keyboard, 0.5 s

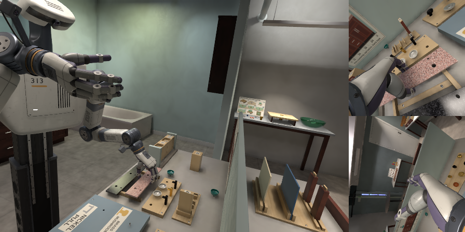R -146 13 440, 88 -12 46, 46 43 -78, 96, tips 15 -12 123, 21 106 124, 4 106 125, -13 107 122, -28 104 102. L -82 532 807, 0 100 0, -94 0 34, 53, tips 15 -13 125, 24 -81 126, 6 -81 125, -10 -41 57, -22 -41 52. Base. Camera 579, 3 24 97, 99 -11 0

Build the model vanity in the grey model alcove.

L> d51 r86 w9 x15 ring 0 -2 -1 little -1 -1 -1
